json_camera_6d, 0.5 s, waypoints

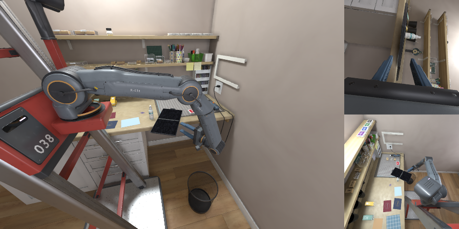R 74 95 898, -72 -36 60, 0 -86 -51, 54. Camera 1351, -1 -86 -51
{"arm": {"position": [0.074, 0.095, 0.898], "rotation": [-0.697, 0.362, -0.620, 0.004, -0.862, -0.507], "gripper": 0.054}}

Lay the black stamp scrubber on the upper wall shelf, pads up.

{"arm": {"position": [0.039, 0.077, 0.927], "rotation": [-0.696, 0.365, -0.618, 0.001, -0.861, -0.509], "gripper": 0.044}}
